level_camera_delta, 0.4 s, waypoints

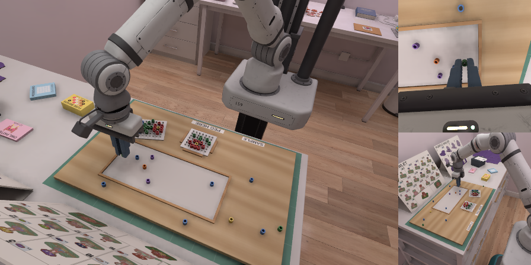R -157 469 408, 0 100 1, -93 0 37, 8. Camera 528, 6 69 72, 100 -8 0

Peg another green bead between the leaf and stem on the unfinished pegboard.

R632491563500500500497
